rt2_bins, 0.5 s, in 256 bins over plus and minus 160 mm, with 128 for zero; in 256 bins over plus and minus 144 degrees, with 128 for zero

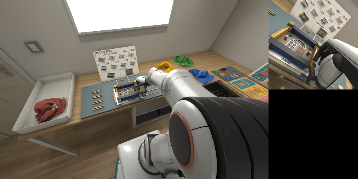R 480 -94 84, -1 -1 -100, 100 -1 -1, 15, tips 24 41 154, 24 93 157, 9 62 105, -14 57 94, -31 56 85. Base. Camera 15 129 669, 64 -23 -73, -34 -94 0

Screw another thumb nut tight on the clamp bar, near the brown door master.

0 130 128 128 128 128 147 226 128 128 128 128 128 128 128 128 128 128 128 128 128 128 128 128 128 128
